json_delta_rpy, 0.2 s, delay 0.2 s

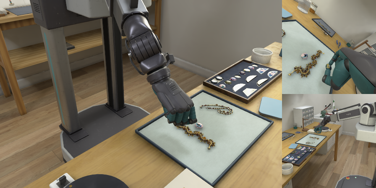R 659 -210 806, 4 0 -100, 100 1 4, 0, tips 18 32 104, 18 62 105, 7 32 73, -8 29 67, -17 31 59. Base. Camera 973 -640 1234, -62 57 -53, 67 74 0

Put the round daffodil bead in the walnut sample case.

{"arm": {"position": {"x": -6.4, "y": 44.1, "z": 0.0}}}
